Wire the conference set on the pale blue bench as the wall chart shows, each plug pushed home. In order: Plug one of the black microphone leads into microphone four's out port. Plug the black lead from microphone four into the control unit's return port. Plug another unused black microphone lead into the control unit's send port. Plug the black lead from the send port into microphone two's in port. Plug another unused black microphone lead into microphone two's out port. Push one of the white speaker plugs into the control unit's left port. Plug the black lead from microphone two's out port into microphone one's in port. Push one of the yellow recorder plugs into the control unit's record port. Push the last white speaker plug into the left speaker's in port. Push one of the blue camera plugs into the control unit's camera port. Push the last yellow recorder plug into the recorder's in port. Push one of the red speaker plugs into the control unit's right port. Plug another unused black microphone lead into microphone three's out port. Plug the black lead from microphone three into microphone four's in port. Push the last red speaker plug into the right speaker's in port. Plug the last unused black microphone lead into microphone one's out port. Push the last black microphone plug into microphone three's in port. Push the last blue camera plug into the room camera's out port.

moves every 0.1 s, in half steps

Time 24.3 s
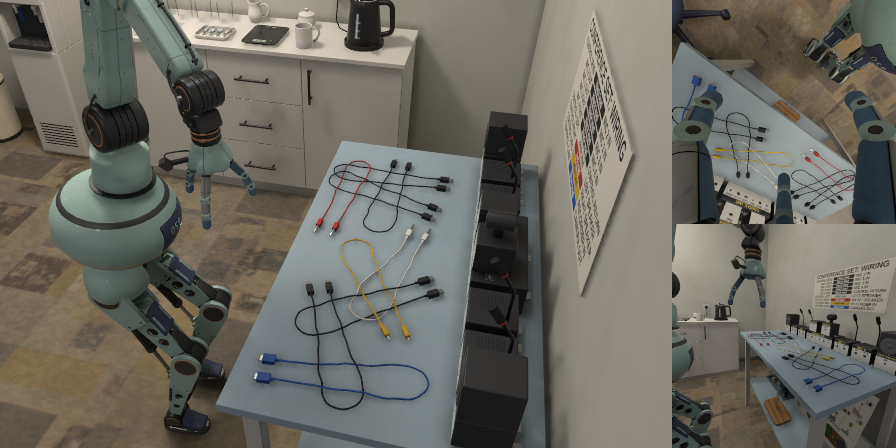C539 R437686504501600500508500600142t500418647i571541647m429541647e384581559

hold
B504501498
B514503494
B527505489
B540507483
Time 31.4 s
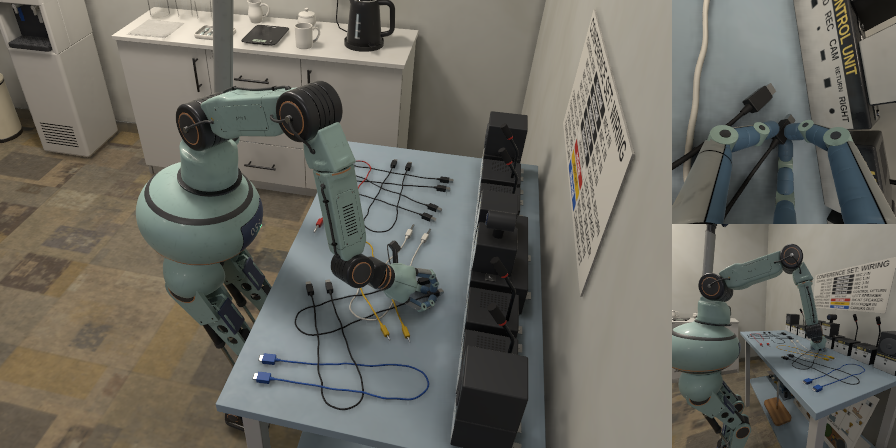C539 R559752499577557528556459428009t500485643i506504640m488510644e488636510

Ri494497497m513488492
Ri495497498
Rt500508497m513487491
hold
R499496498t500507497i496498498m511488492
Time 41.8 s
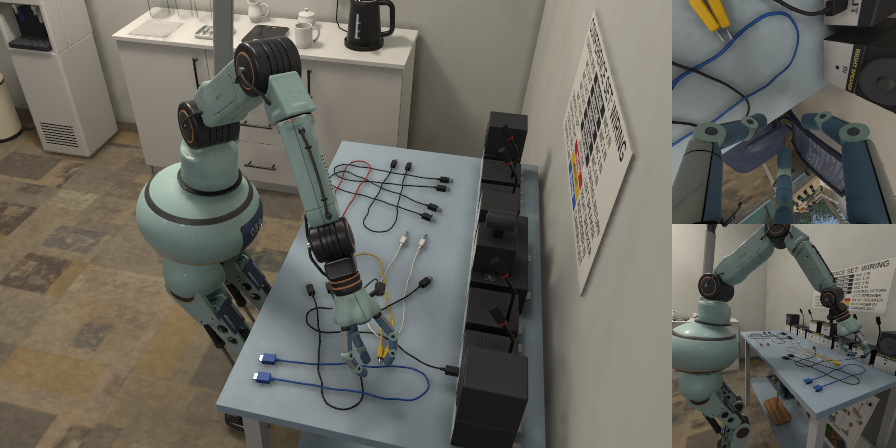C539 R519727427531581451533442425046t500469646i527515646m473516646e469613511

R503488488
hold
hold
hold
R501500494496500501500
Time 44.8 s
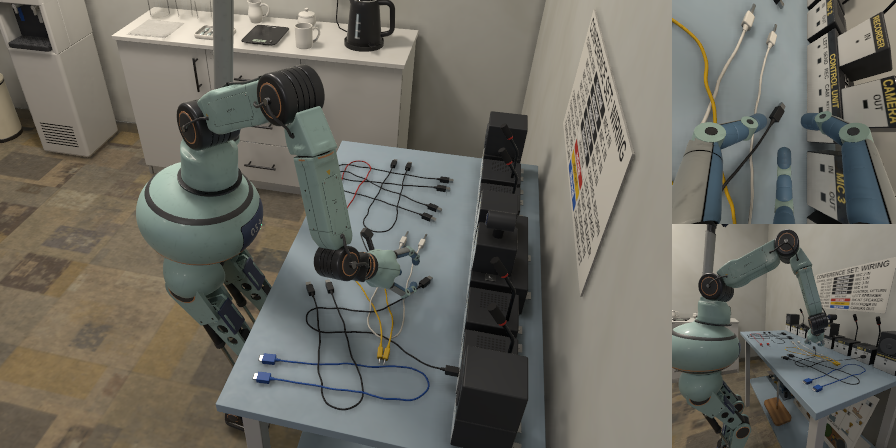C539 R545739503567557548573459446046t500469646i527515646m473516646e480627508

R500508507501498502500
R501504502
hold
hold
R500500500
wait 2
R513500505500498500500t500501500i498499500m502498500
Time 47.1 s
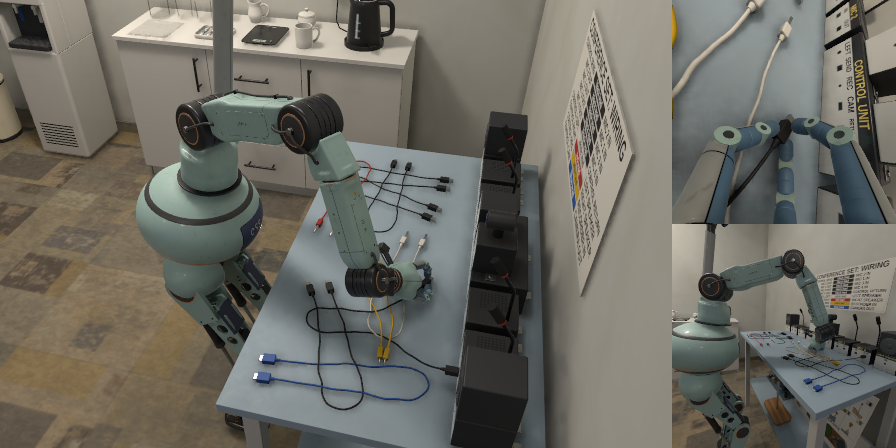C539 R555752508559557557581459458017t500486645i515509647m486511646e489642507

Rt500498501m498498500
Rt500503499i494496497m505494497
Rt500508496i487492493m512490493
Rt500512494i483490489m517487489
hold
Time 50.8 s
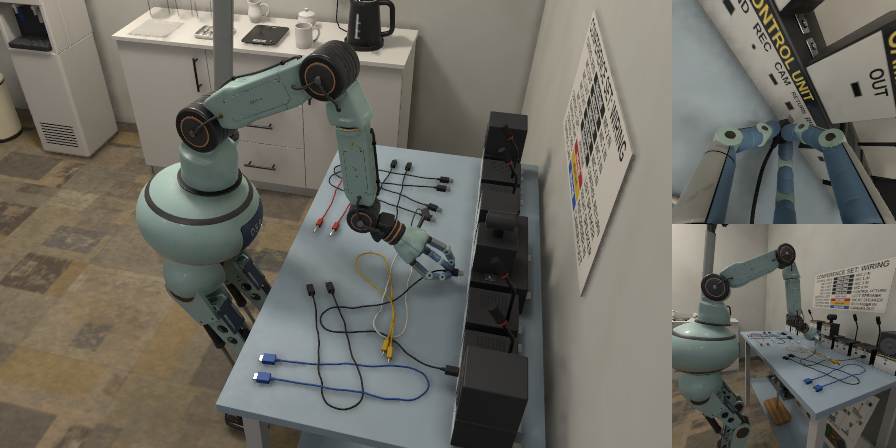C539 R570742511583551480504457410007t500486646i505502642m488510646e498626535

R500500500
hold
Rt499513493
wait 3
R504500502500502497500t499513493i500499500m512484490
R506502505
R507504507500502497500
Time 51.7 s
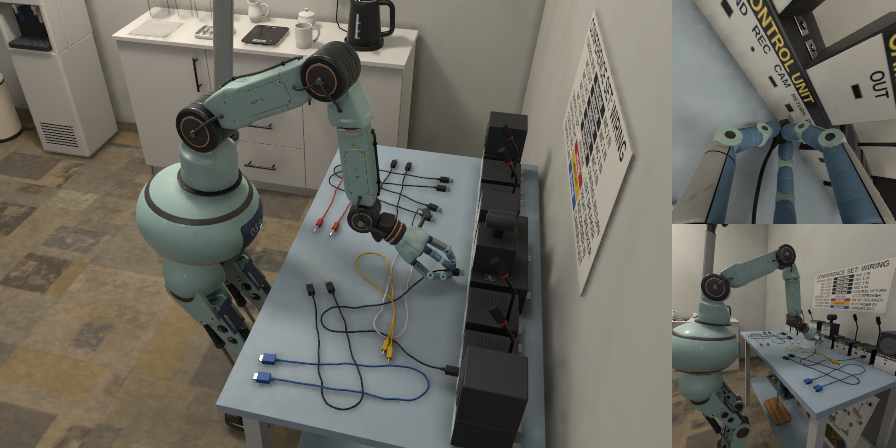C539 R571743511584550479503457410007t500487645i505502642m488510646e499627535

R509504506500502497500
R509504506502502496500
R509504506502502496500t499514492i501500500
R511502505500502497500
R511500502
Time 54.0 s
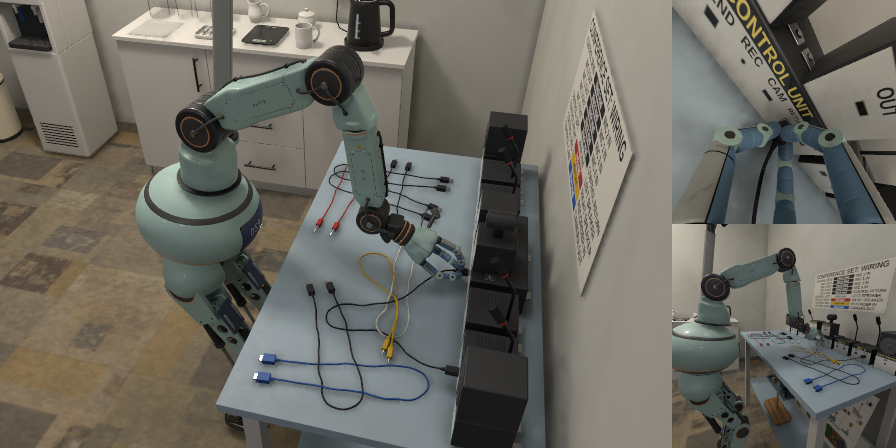C539 R577743512585548478500458409006t500488644i504502641m487509645e501630537

R523502494t499525483i483490487
R523504494t499526483
R518502494t500524485i480489483m530481475
hold
hold
hold
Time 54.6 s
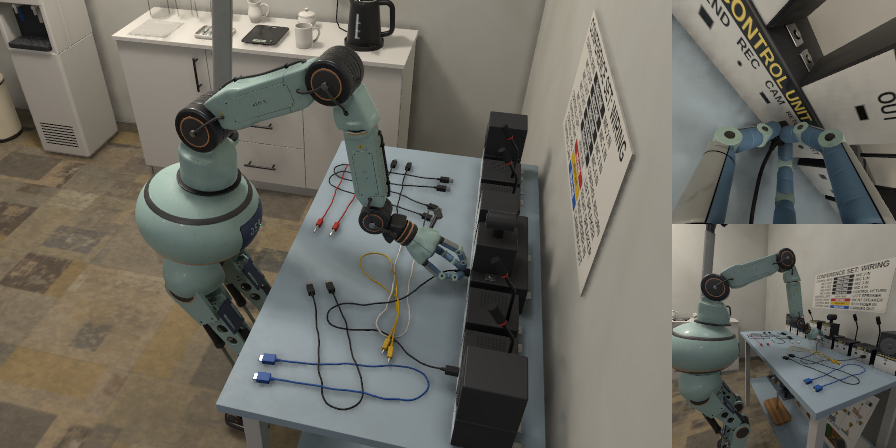C539 R578743511585548478500459409005t500487645i503501640m488509645e501630537

R506504498
R496504501t500519489i485492488m524485483
R496504501t500506497i494497496m509494495
R497502500t500499500i501500500m499500500
Rt500497500i502501500m497501500
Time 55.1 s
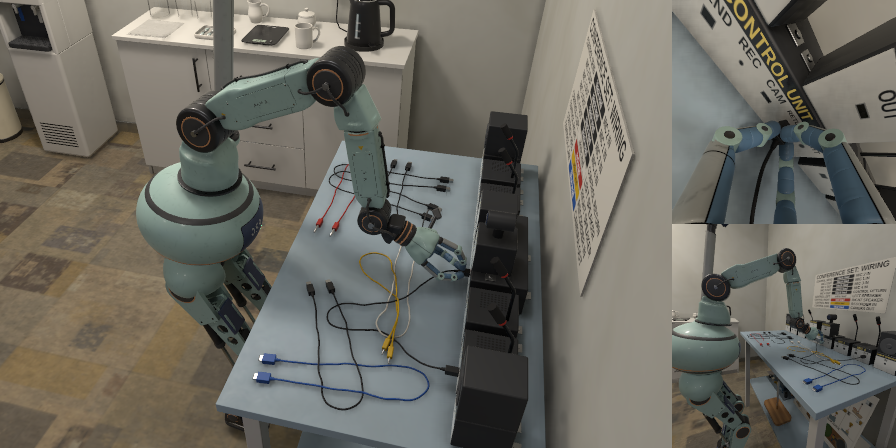C539 R578743512585548478500458409007t500486645i504502641m487511646e501630537

Rt500495500i504502500m496501500
Rt500493500i511507503m493501500
Rt500492501i512507505m493501501
Rt500495501i511507505m496500501
R498500501t500496501i509505503m497501501
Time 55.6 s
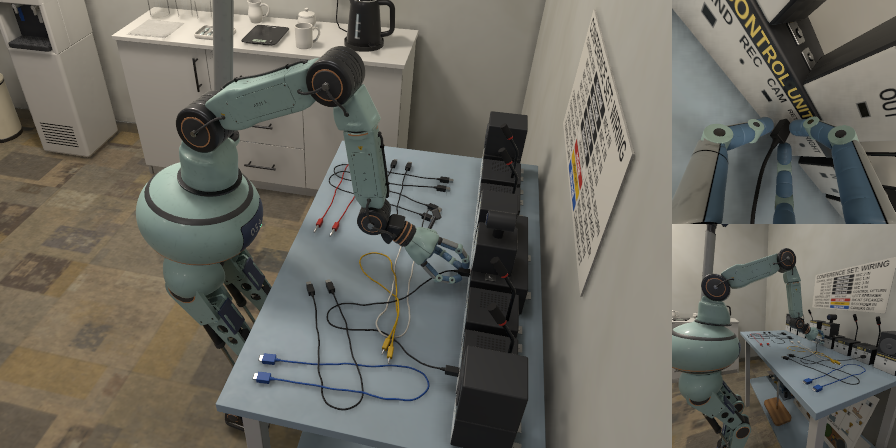C539 R578744511585548478500458409027t500477646i516509645m480512646e501630537

R494498502i506504502
R488494504t500495501i507504501m496502500
R479488505
R471482508t500494500i505503500m495503500
R466476524500502500500t500496500
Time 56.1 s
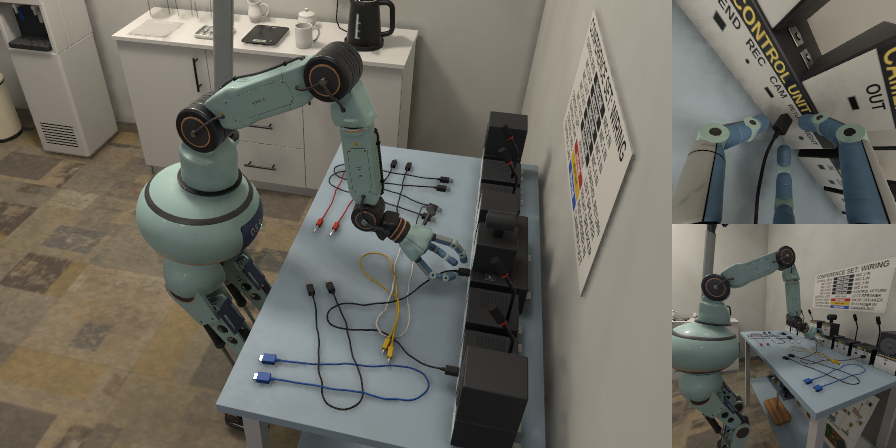C539 R573741513585548478500458409041t500471647i524514646m476514646e499627537

R459474546501504502500
R458474579500508503500
R460478605499514506500i501501500
R465486616499518506500
R472492619500518507500
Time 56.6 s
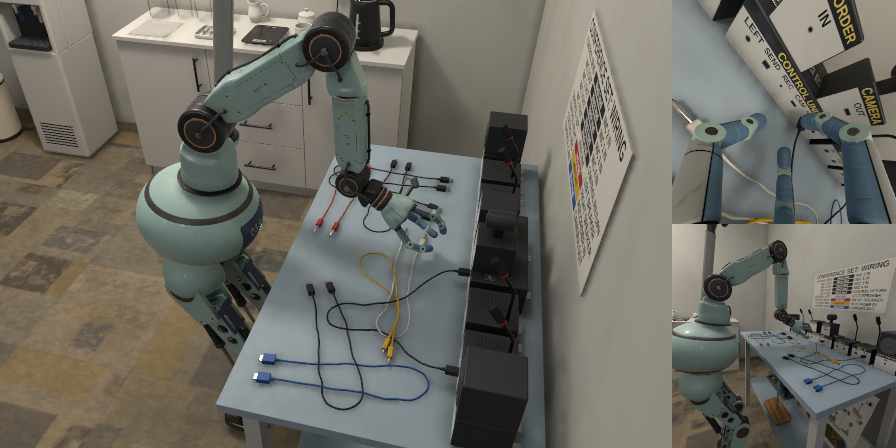C539 R562735535581551470492458409046t500469647i527515646m473516647e498617555

R475494619502520506500
R478494617502520506500
R479498616500518507500
R482502619500518507500
R485506602501514504500
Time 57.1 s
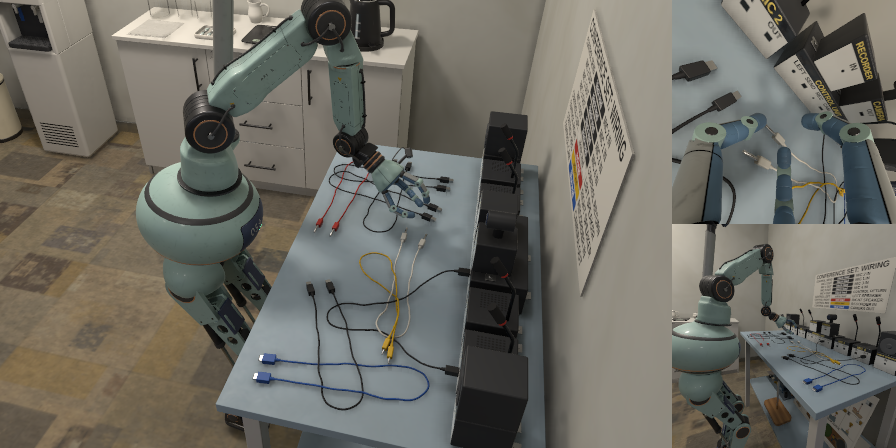C539 R556734567571556457479459411046t500469647i527516646m473516647e495615584

R487510585502510503500
R494512563501508502500
R498516546501504502500
R501516526
R504514512
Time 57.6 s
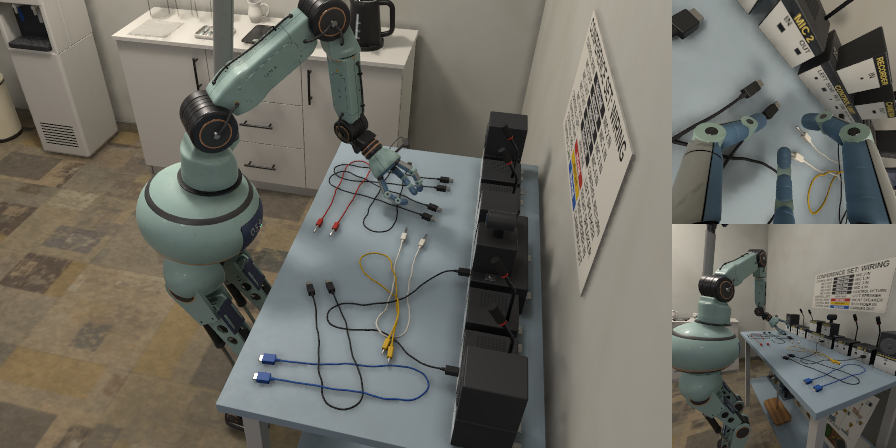C539 R554738583568557454474459412046t500469647i527516646m473516647e494618596

R504510502
R503504500
R502502499
hold
hold
hold
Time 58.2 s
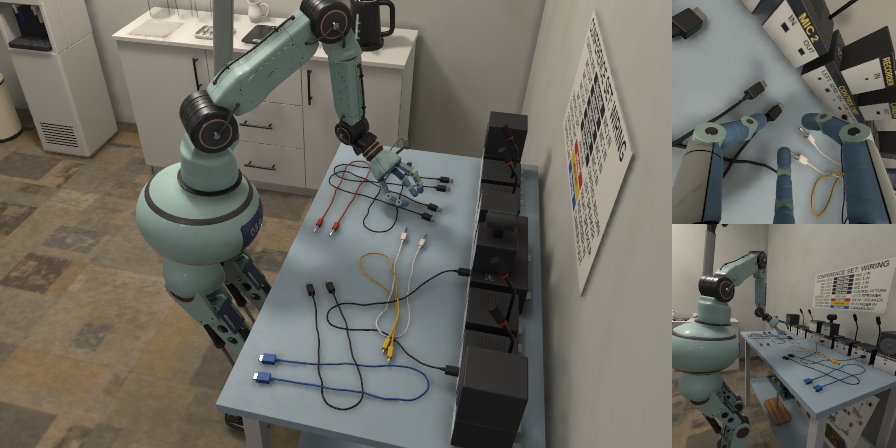C539 R555740584568558454475460412046t500469647i527516646m473516647e494620597

R513502493t500502499i498499499m503498499
R524504485t500507498i493496498m508495497
R536510479498502501500t500505500i497498500m504498500
R541518475i498499501m503498501
R532528482t500502501i499499501m501499501
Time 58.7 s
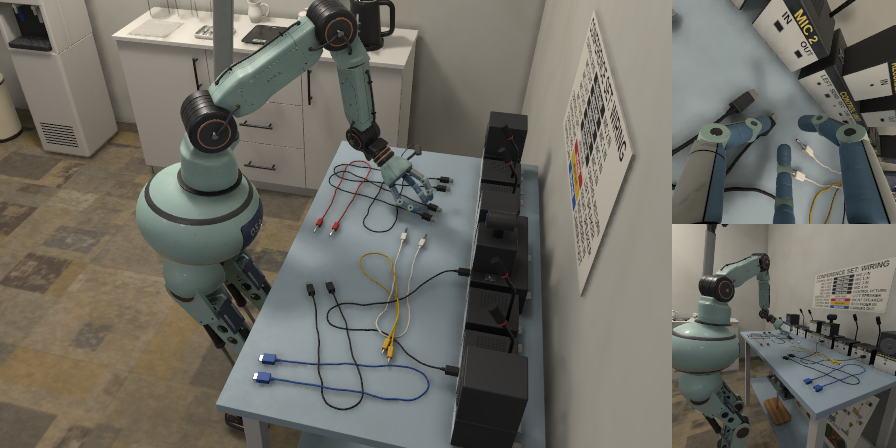C539 R563743579567558453474459413036t500474646i523514646m478513646e498623594

R516538491t500504501i497498501m503498501
R503536498t500504500m503498500
R500528500t500503500i496498500
R500520500t500504498i496497498m505497498
R500514500500502500500t500508497i490494496m510494496
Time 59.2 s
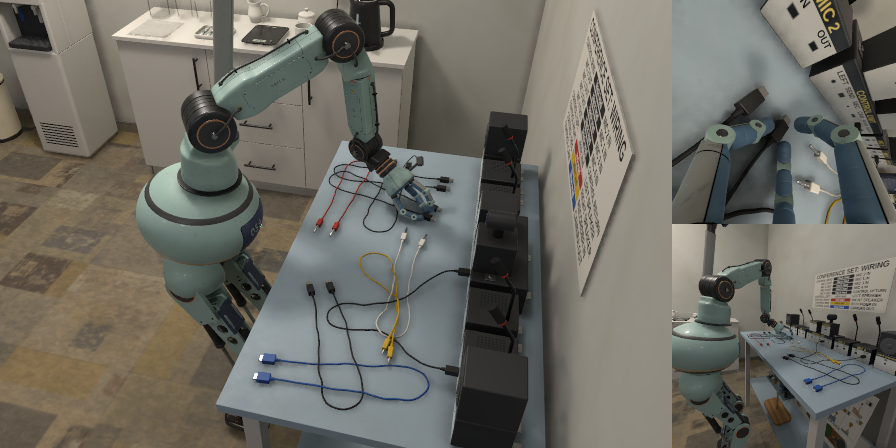C539 R564750578567557453474459413025t500480646i518510646m483510646e502630594

R500512500t500502499i497498499m503499499
R500514500t500504499i494497498m505497498
R500510500t500496502i504503502m495502502
Rt500494503m494502502
Ri500500502m495501502
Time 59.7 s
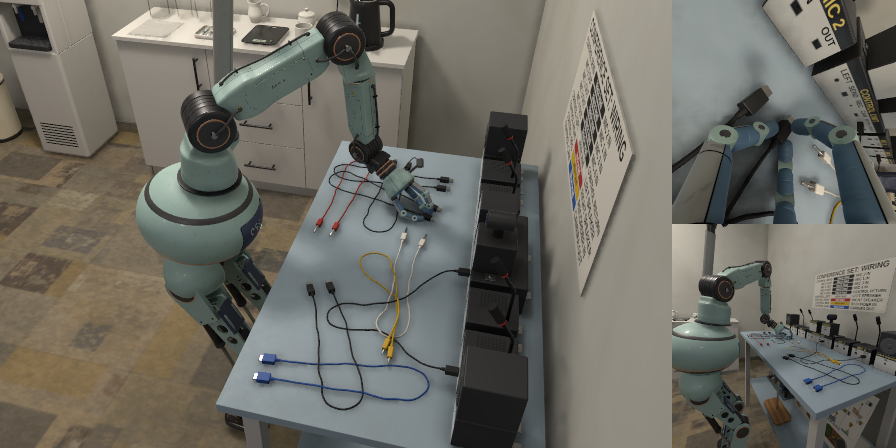C539 R564752578567557452473459413020t500484644i517510646m485511645e503632595

R499508498t500494502i498499501
hold
Ri496498500
Rt500501500i494497497m504495498
Rt500506498i488493493m510491494
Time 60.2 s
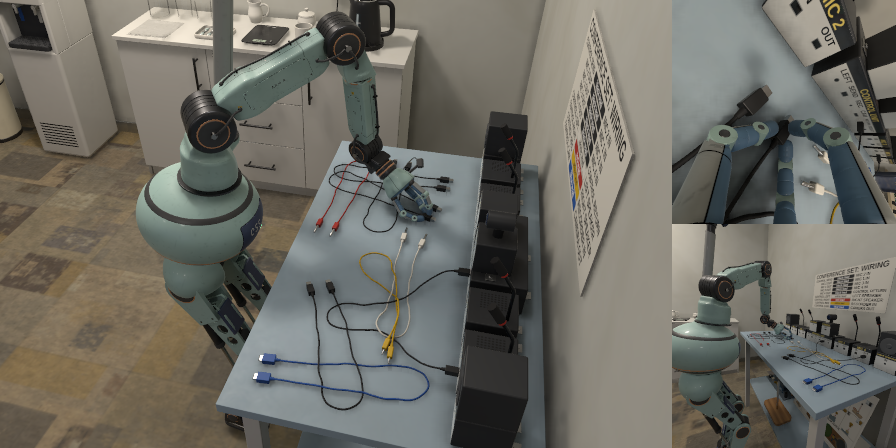C539 R564752578567557452473459413014t500485644i511507645m486510645e503632595

Rt500511496i485491490m516489491
Rt500509496
Rt500509496m514489491
Rm513488492
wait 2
R498490497t500508497i492495495m512489492
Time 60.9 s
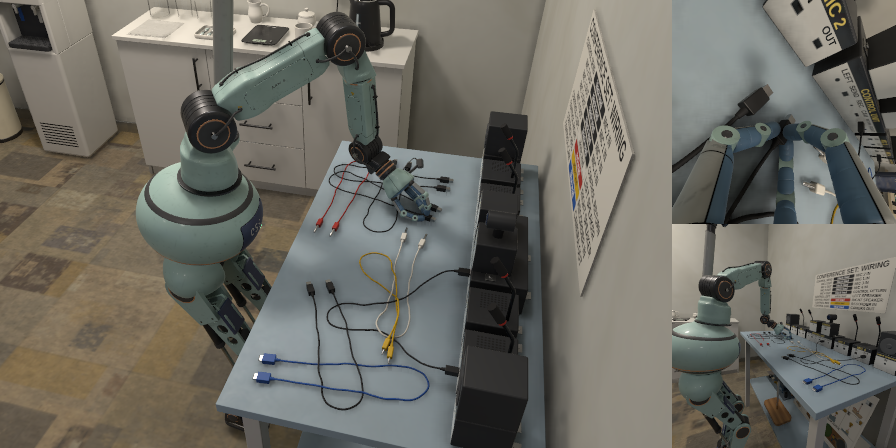C539 R564752578567557452473459413009t500487643i506504642m488510645e503632595

R498472494500498500500t500507497i493496496m511489493
R501452487499492498500t500505498i499500500m507491495
R501440474499488498500t500503499i503502502m504494497
R502446452499482498500t500502499i505503503m503494498
R505458432499478496500t500504498i503502502m504493497
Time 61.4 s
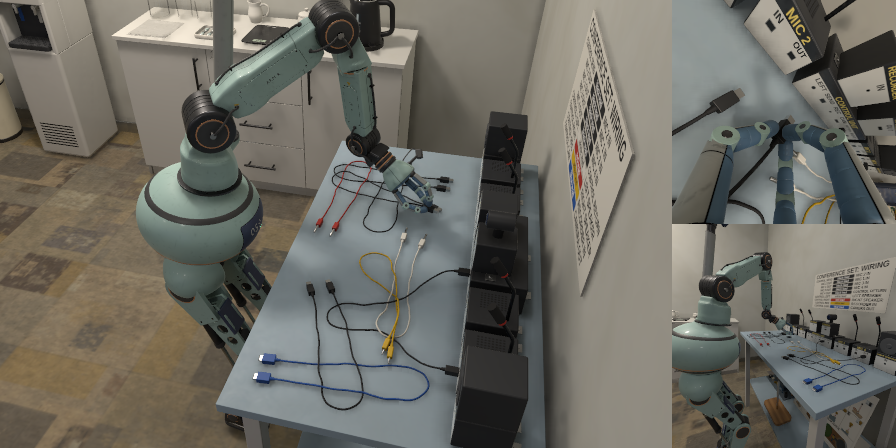C539 R564740572571556458481458411010t500485645i506504642m488509645e499621587

R505478425499478496500t500507497i497498498m506492496
R506494427499478496500t500506497i497498498m504494497
R515506428499478496500t500507497i496498498m505493497
R526512430499480496500
R536518440499482496500t500507497i498499499m507493496
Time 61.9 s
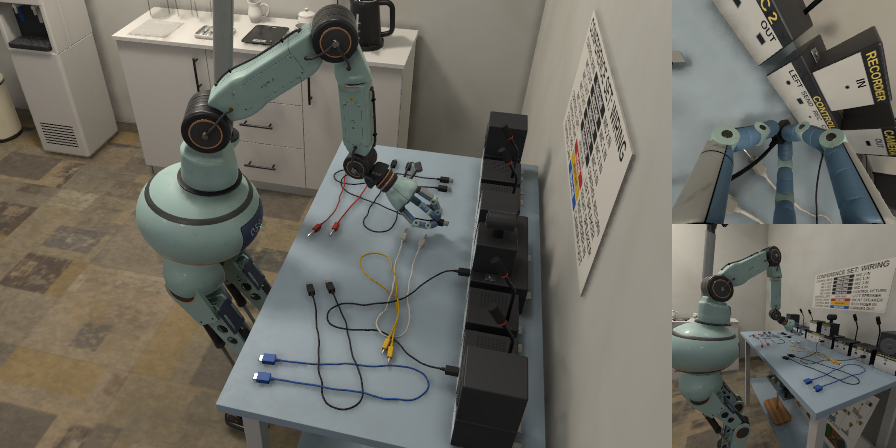C539 R568738552581552473497458409008t500485645i505503642m487509645e501620567

R542520455499484496500t500509496i496497498m510491494
R539516469499490498500t500510495i495496497m512490493
R533512481t500512494i493495495m514489491
R525508490500498500500t500511495i495496497m512490493
R515508497i496497497m511490493
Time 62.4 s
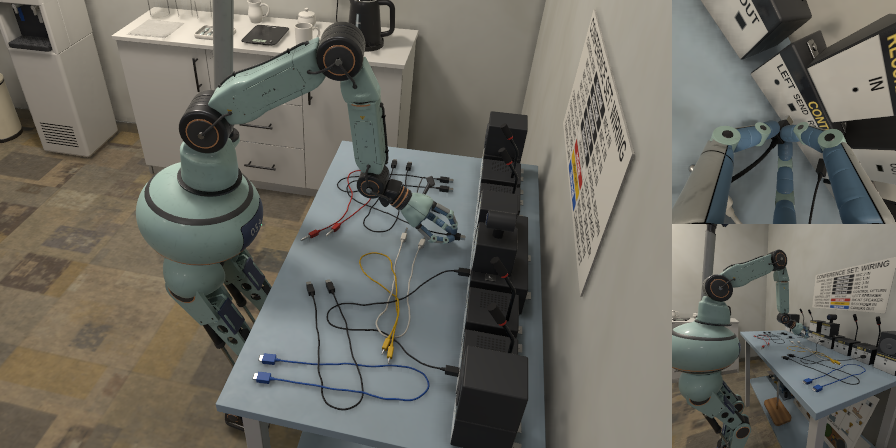C539 R578742545583551479504457410007t500486645i504502641m487509645e504626559

R509504499t500510495
hold
R502500499
hold
hold
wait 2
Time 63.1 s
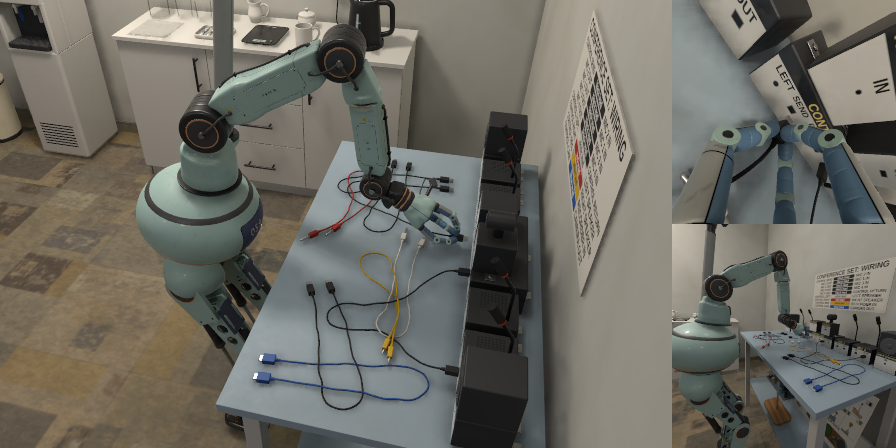C539 R579743544583551479504457410007t500486645i504502641m487509645e504627558

hold
R503502500500500497500
R507502503501500494500
R510502503501498494500
R511502505501498494500
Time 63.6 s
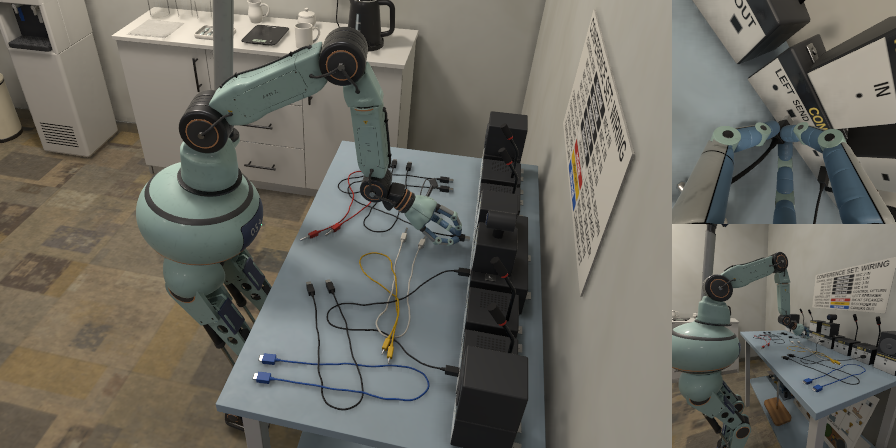C539 R581743545585548480503458410007t500486645i504502641m487509645e505628558

R511502502t500511494i497497498
R512500499
R510500497499500498500
R509500496
R510500497
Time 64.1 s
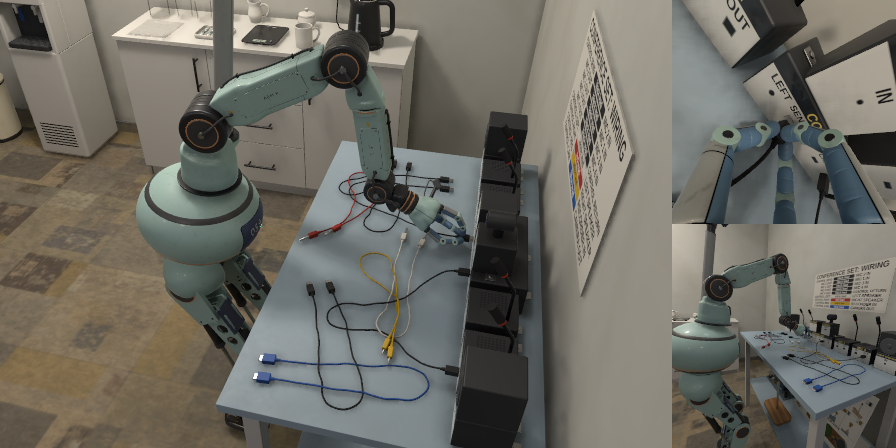C539 R584743544586547480502457410007t500486645i504502641m487509645e506630558

R512500496
R510500497t500512493i495495496m513488491
Rt500514492i494494495m515487489
Rt500516491i492493494m517486488
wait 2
Rt500523486i484489487m525481480
Rt500524484i482488484m527480477
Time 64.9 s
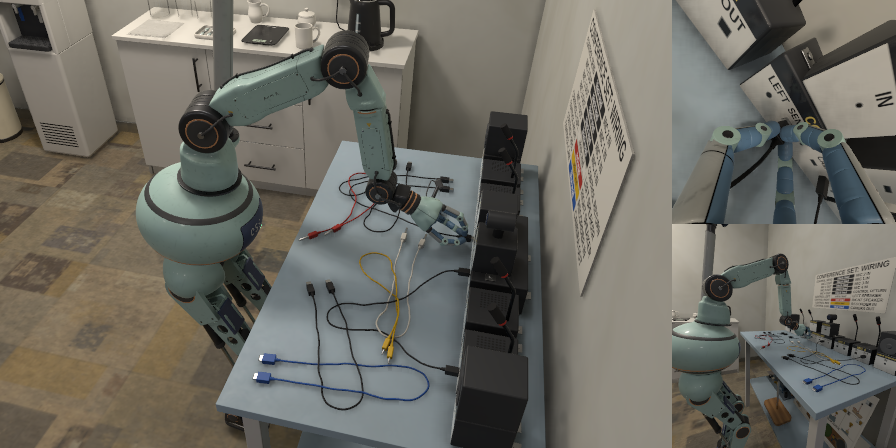C539 R585743544586547480502457410006t500486644i503502641m488509645e506630558

R504502499t500524484m528480477
hold
R506504498
R509504499
R513502498
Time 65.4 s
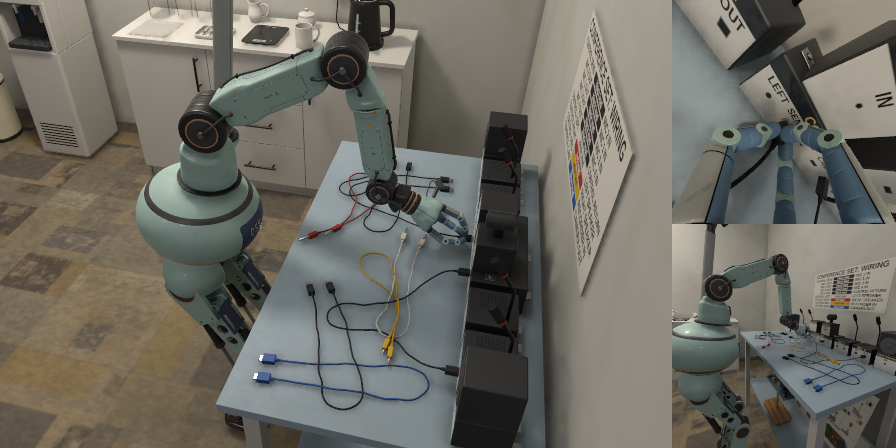C539 R585743544586547480502457410005t500487644i503502641m488509645e506630558

R515502497
R519504496
R523504494
R523504494
R517502496t500522486i480488482m529482476
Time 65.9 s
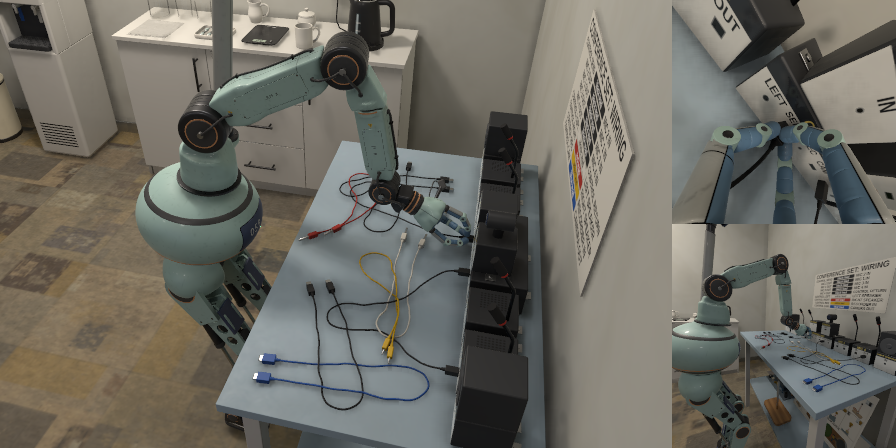C539 R587743544586547480502457410005t500487644i503501640m487509645e507631558

hold
hold
R504502499
R496502501t500517491i485491488m523485484
R496502501t500506497i494497496m508494496
